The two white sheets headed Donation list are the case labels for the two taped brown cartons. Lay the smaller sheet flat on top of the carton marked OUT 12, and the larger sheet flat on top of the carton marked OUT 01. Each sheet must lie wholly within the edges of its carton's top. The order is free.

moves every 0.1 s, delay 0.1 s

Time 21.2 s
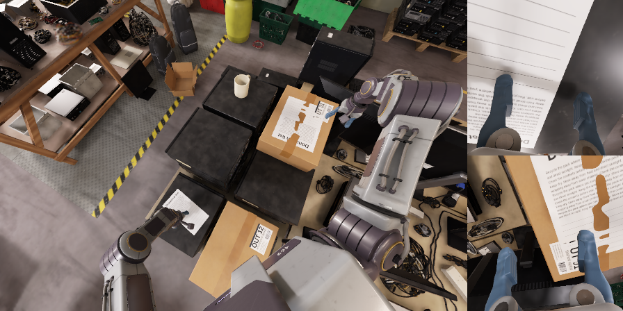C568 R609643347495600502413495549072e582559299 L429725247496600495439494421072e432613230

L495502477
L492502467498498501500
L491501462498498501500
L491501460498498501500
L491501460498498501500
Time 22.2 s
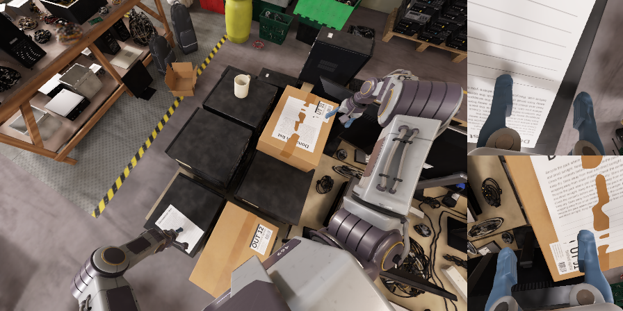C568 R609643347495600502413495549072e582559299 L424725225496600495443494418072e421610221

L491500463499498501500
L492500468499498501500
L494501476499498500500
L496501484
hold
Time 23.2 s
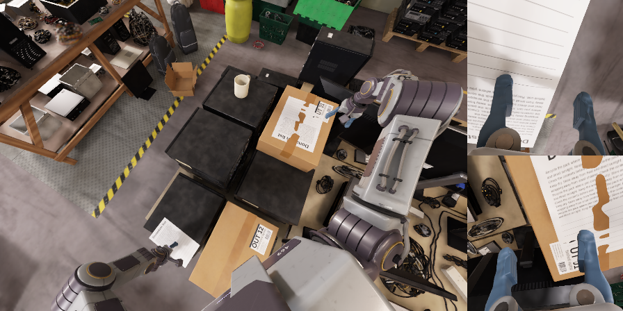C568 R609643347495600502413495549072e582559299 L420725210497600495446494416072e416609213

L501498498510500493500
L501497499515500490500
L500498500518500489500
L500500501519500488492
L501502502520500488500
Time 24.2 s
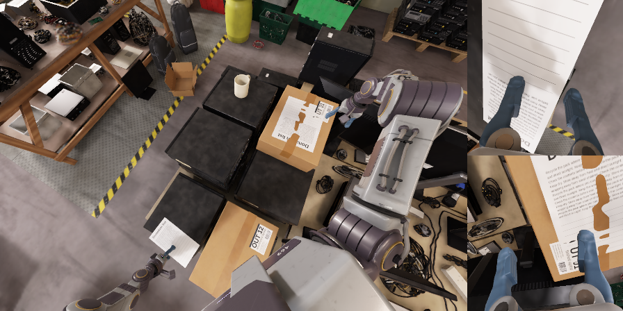C568 R609643347495600502413495549072e582558299 L421726210525589537452545425044e411616193

L503501505520501487500
L503501505520501488489
L504500506517501490500
L502500500513500493500
L500499496507499496500
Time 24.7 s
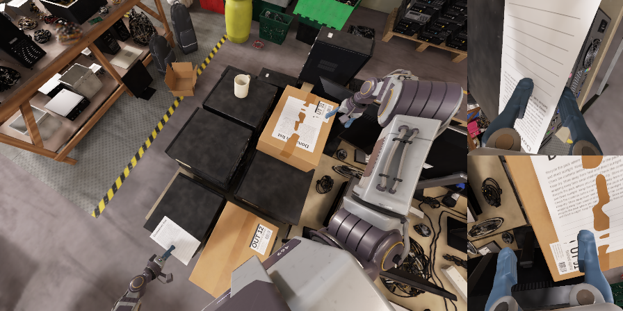C568 R609643347495600502413495549072e582558299 L422726213539571558460570441028e421631180

hold
hold
L500500500501499500472
Le506503499
L500501500500500500500
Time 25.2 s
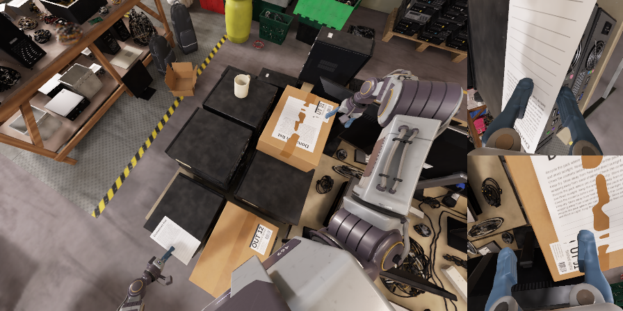C568 R609643347495600502413495549072e582558299 L422726212540568562463574444027e428637175

hold
hold
hold
hold
hold
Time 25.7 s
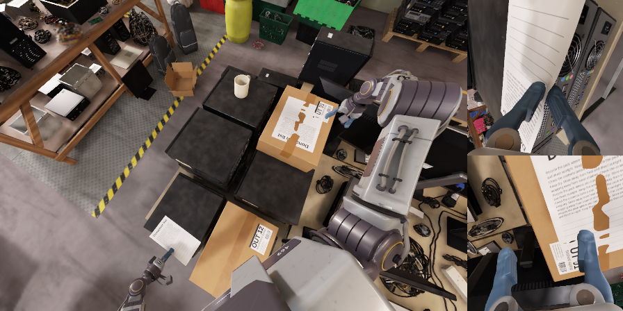C568 R609643347495600502413495549072e582559299 L422727212540568562463574443001e430638175

hold
hold
L502494501
L505486503501500499500
L508474504502500499500e462467520
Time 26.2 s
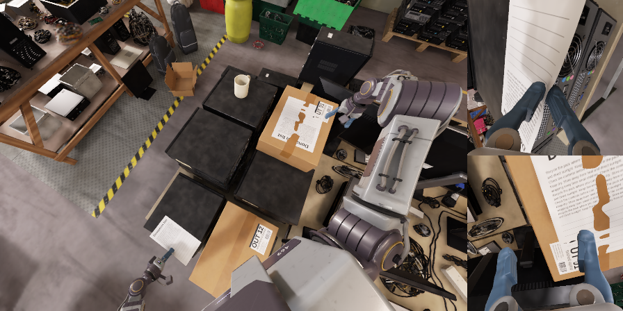C568 R609643347495600502413495549072e582559299 L422726212540568562463574444001e429638175

L509465503502499498500e454454525
L511454502e452445527
L515444502502499498500e459439524
L520436505503499498500e466437520
L525433507503499497500
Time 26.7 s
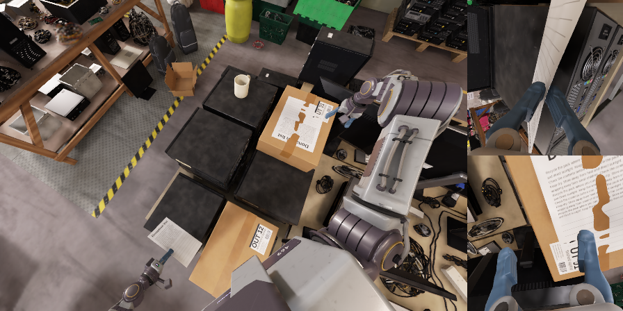C568 R609643347495600502413495549072e582559299 L427710214540566564464576445001e413620185

L532436507503499497500
L543443507503499497500
L554456505
L564471503502499498500
L571484501
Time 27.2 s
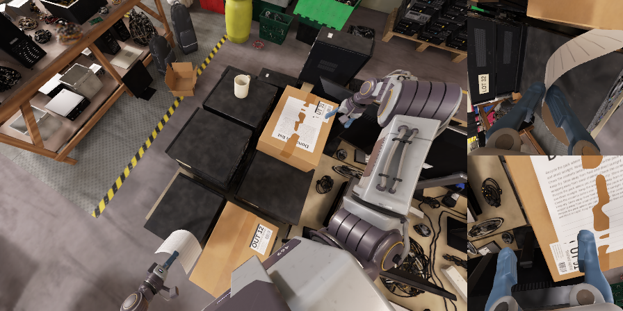C568 R609643347495600502413495549072e582559299 L442687216540563567467578446001e405600191

L575492500501499499500
L576497498501499499500
L576499498501499499500
L577500498501499499500e527557488
L577500498501499499500e534559480
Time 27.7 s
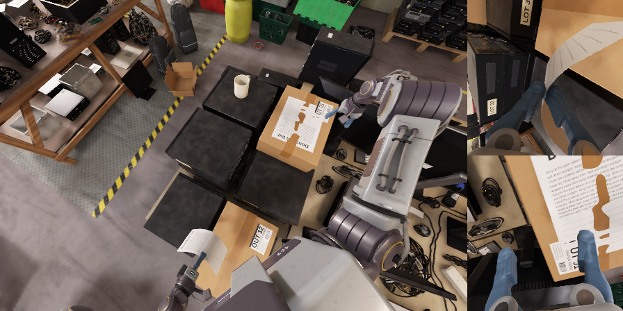C568 R609643347495600502413495549072e582559299 L471685216539562568469578446001e409612192

L577501497501498499500e540559471
L575503496e548556465
L566511494499498500500e550548466
L550524489497498502500e546537475
L531537483494498503500e536526484
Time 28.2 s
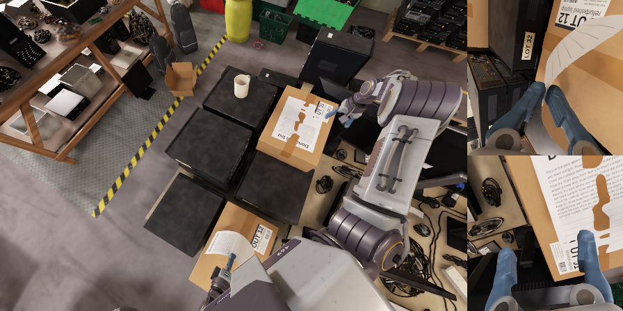C568 R609643347496600502413495549072e582559299 L501687214537562569470578445001e425635182

L513546479493499504500e524515491
L500548478492499504500e513508494
L493545479492500504500e507504496
L490541481491500504500
L490537481491500504500
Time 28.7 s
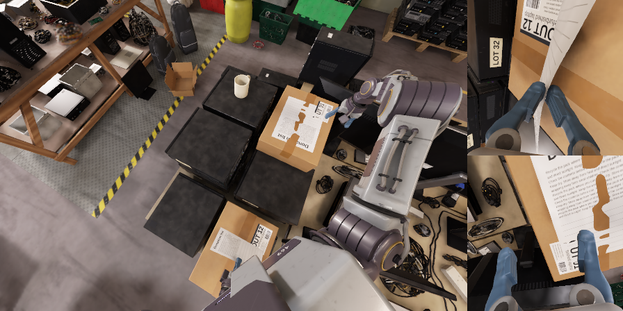C568 R609643347495600502413495549072e582559299 L505705206533570563467571438001e436642177

L490532483491500504500
L492527485492500504500
L494519489494500503500
L497511494
hold
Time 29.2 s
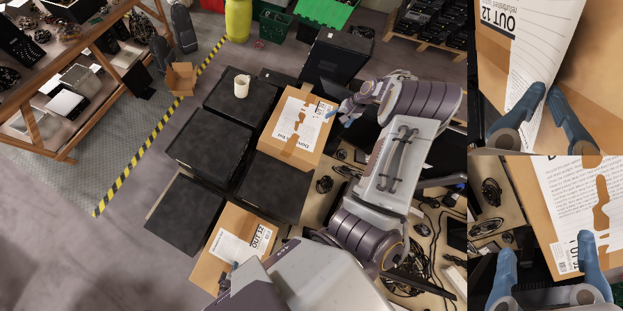C568 R609643347495600502413495549072e582559299 L501716200529578556464563431001e437643176

hold
hold
L500500500500500500514
hold
hold
hold
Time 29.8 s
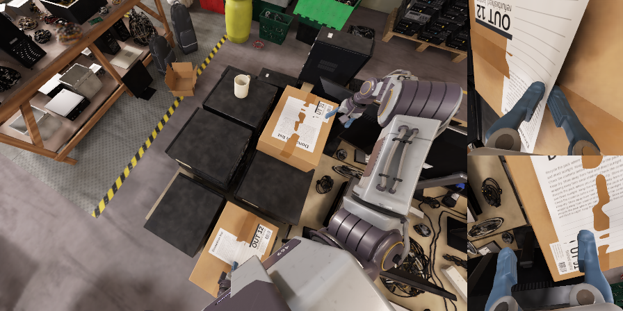C568 R609643347495600502413495549072e582559299 L501717199529579555464562430004e437643176

hold
hold
L500500499499500501503
L498500496496500502500
L495499491492500504505
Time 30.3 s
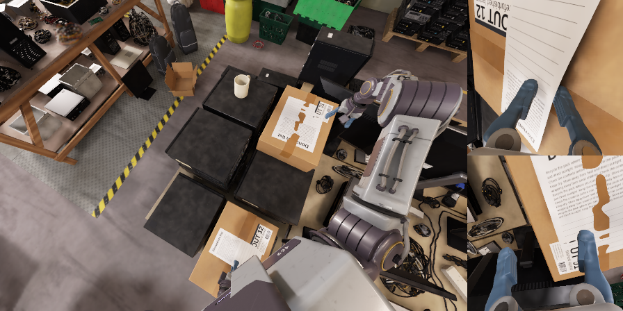C568 R609643347495600502413495549072e582559299 L501717199528579554464561430018e437643176

L492498485487500507500
L489496480484501509520
L488486478487501508500
L488474478493501504537e486489487
L490461479499500500500e486487480
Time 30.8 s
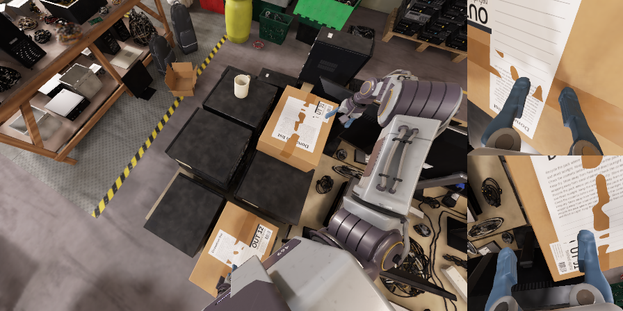C568 R609643347495600502413495549072e582559299 L497714192521589540458545421039e434641176

L491454481504500498528e487486475
L492458486505499498500e489486474
L494468490505499498500e492486474
L496481495e495490481
hold
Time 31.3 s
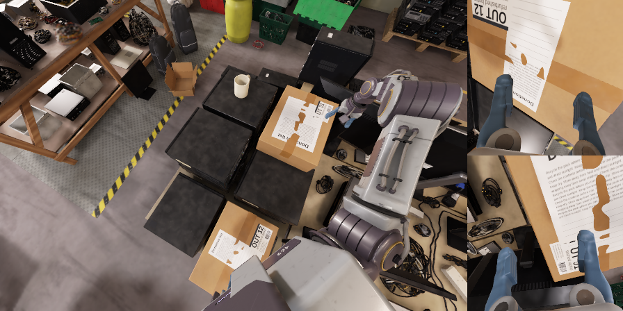C568 R609643347495600502413495549072e582559299 L494699186523588543459548423072e429635167

hold
R500500500 L500499500501500500500
hold
hold
hold
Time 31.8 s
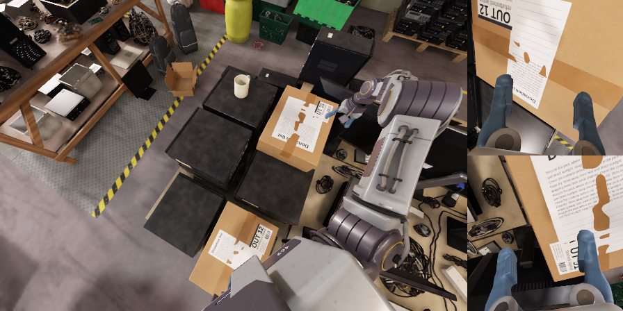C568 R609643347495600502413495549072e582559299 L494697186523587544460550423072e428634164

hold
hold
hold
hold
hold
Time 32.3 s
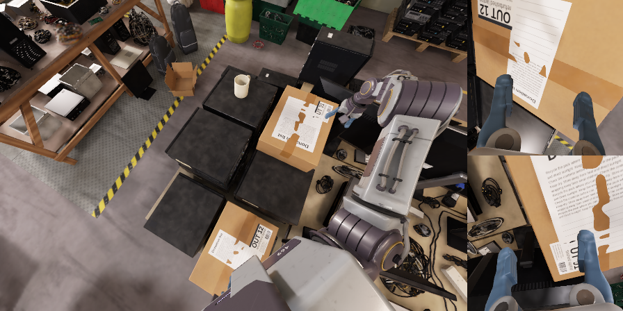C568 R609643347495600502413495549072e582559299 L494697186523587544460550423072e428634164

done
